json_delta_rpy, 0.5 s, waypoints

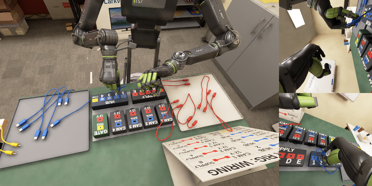R 469 -118 122, 5 17 -98, 100 -8 4, 3, tips 16 34 124, 15 60 126, 7 45 63, -10 43 55, -22 42 50. L 552 17 208, 92 -18 -36, -3 86 -51, 14, tips 17 -27 107, 17 -67 108, 6 -43 75, -10 -40 66, -22 -39 60. Base. Camera 831 -20 625, -57 1 -82, -5 100 5

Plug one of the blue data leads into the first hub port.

{"right": {"position": {"x": -4.9, "y": 9.1, "z": -0.4}, "rotation": {"roll": 9.8, "pitch": -1.5, "yaw": -18.3}, "grip": 0.00, "thumb": {"thumb_x": 0.5, "thumb_y": 15.0, "thumb_z": -5.0}, "index": {"index_x": 2.1, "index_y": -15.7, "index_z": -5.3}, "middle": {"middle_x": 0.0, "middle_y": 0.1, "middle_z": 0.0}, "ring": {"ring_x": -0.3, "ring_y": -0.6, "ring_z": 0.2}, "little": {"little_x": 0.4, "little_y": 0.0, "little_z": 0.0}}, "left": {"position": {"x": 0.0, "y": -0.2, "z": 0.3}, "thumb": {"thumb_x": 0.0, "thumb_y": 0.2, "thumb_z": 0.1}, "index": {"index_x": -0.5, "index_y": 0.3, "index_z": 0.0}, "middle": {"middle_x": 0.0, "middle_y": 0.0, "middle_z": 0.1}, "ring": {"ring_x": 0.0, "ring_y": 0.0, "ring_z": 0.3}, "little": {"little_x": 0.2, "little_y": -0.1, "little_z": 0.1}}, "base": {"forward": 0.1, "left": 0.0, "turn_left": 0.0}}
